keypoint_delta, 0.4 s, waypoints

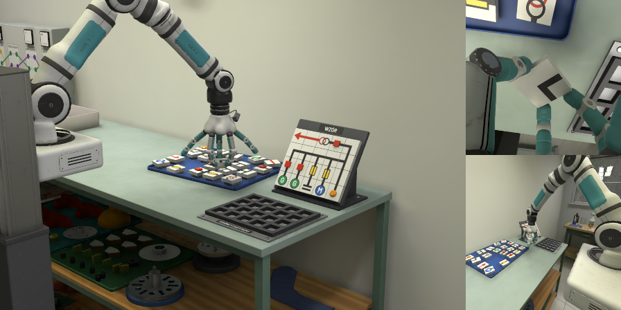R -44 606 2097, 0 100 1, 8 1 -100, 49, tips 0 -33 147, 113 -37 128, 19 27 146, -19 27 147, -113 -37 128. Base. Camera 1574, 0 27 96, 100 1 0

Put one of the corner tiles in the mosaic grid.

R537501417532501477470500519t500507497i504499496m497495499r503495498l496499496 B500500500
